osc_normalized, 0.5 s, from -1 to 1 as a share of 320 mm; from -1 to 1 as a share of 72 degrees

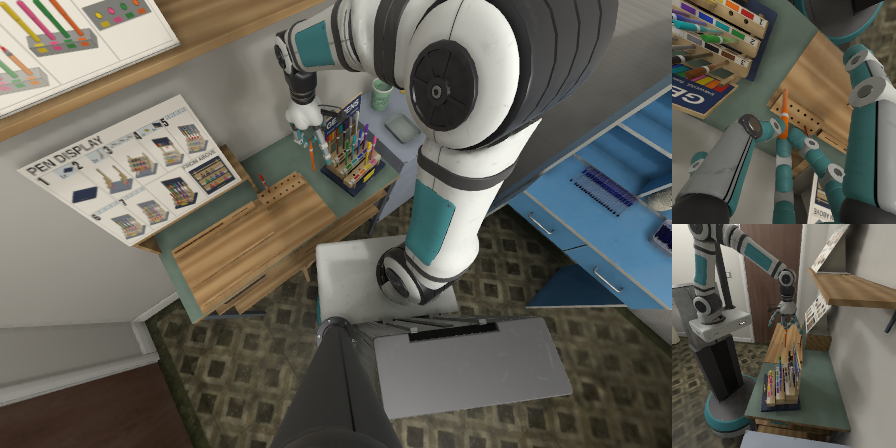R 486 208 1163, 0 1 -100, -22 98 1, 5, tips 0 -11 146, 91 -30 144, 7 8 146, -6 8 147, -99 -32 141. Base. Camera -3 182 1706, 36 -4 -93, -11 -99 0

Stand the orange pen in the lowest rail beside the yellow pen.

[0.120, -0.435, -0.084, 0.000, 0.000, -0.515, 1.00, 0.000, 0.000, 0.000, 0.000, 0.000, 0.000, 0.000, 0.000, 0.000, 0.000, 0.000, 0.000, 0.011, 0.001, 0.005, 0.000, 0.000, 0.000]
